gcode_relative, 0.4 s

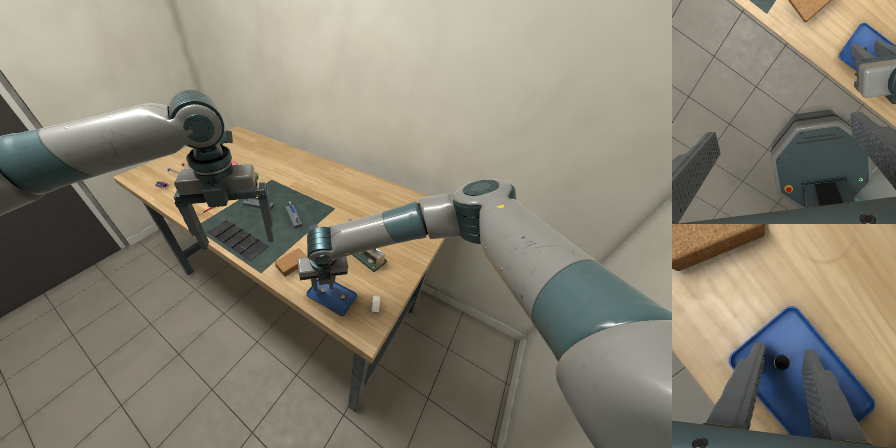R 636 -54 33, 26 0 -97, 0 -100 0, 36. L 583 131 321, 0 0 -100, 0 -100 0, 128. Camera 140 -13 741, 73 -12 -67, -16 -99 0

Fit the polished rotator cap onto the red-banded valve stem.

T1 G91 G1 X0.2 Y0.7 Z-4.6
